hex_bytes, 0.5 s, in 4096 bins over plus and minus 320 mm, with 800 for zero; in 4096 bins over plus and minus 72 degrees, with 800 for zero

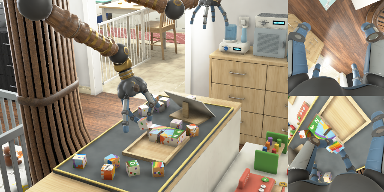R -29 690 1480, 31 93 -17, -82 36 45, 36, tips 0 -27 179, 131 0 168, 0 28 180, -132 0 169. L 384 511 2456, 0 100 0, -39 0 -92, 195, tips 0 110 179, 110 0 179, 0 -110 179, -110 0 179. Base. Camera 801, -1 37 93, 100 4 0

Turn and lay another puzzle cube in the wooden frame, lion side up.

7FB8067FB80C8087FCE43800800800800800800800800800800800800800800800800800800000800800800800800800800800800800800800800800800
